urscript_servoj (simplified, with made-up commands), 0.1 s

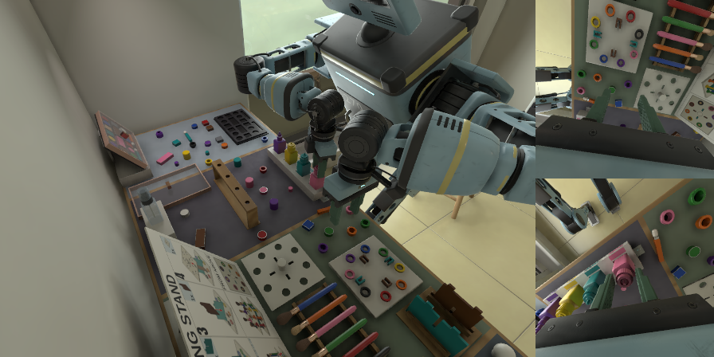R joints 118 -1 -89 110 87 -92 -54, 327 82 99, 0 0 -100, 26 96 0, 37. L joints 151 66 -112 126 -77 88 -27, 410 303 172, 0 0 -100, 100 10 0, 48. Torso joints 345. Base. Camera 728 602 666, -30 -67 -68, -90 43 -3
right: servoj([2.0554, -0.0166, -1.5535, 1.9118, 1.5213, -1.6085, -0.9488])
right: rq_move(170)
left: servoj([2.6333, 1.1555, -1.9519, 2.1966, -1.3506, 1.5315, -0.4778])
left: rq_move(143)
set_torso([0.345])
set_base([0.000, 0.000, 0.0000])

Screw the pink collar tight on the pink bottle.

right: servoj([2.0752, -0.0177, -1.5657, 1.9117, 1.5348, -1.5923, -1.4443])
left: servoj([2.6353, 1.1559, -1.9508, 2.1966, -1.3490, 1.5332, -0.4778])
